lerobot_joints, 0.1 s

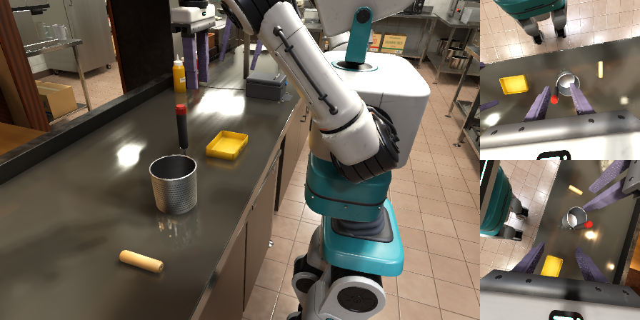R joints 152 45 -111 106 -43 82 -38, 374 -129 393, 18 29 -94, 97 10 22, 80. L joints 142 8 -114 70 -38 97 -132, 432 35 381, -1 1 -100, 9 100 0, 50. Torso joints 387. Base. Camera 147 754 620, 20 -83 -52, -97 -24 2
{"right_j1.pos": 152.2, "right_j2.pos": 44.5, "right_j3.pos": -110.8, "right_j4.pos": 106.3, "right_j5.pos": -42.7, "right_j6.pos": 82.5, "right_j7.pos": -38.5, "right_grip.pos": 63, "left_j1.pos": 141.5, "left_j2.pos": 7.9, "left_j3.pos": -114.2, "left_j4.pos": 69.9, "left_j5.pos": -37.8, "left_j6.pos": 97.3, "left_j7.pos": -131.6, "left_grip.pos": 39, "t1.pos": 387.0, "forward.pos": 0.0, "left.pos": 0.0, "turn_left.pos": 0.0}

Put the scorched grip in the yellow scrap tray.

{"right_j1.pos": 151.4, "right_j2.pos": 49.5, "right_j3.pos": -112.6, "right_j4.pos": 112.5, "right_j5.pos": -45.8, "right_j6.pos": 74.2, "right_j7.pos": -15.1, "right_grip.pos": 63, "left_j1.pos": 135.1, "left_j2.pos": 2.4, "left_j3.pos": -115.8, "left_j4.pos": 62.3, "left_j5.pos": -40.7, "left_j6.pos": 94.6, "left_j7.pos": -135.7, "left_grip.pos": 39, "t1.pos": 387.7, "forward.pos": -0.3, "left.pos": 0.0, "turn_left.pos": 0.0}
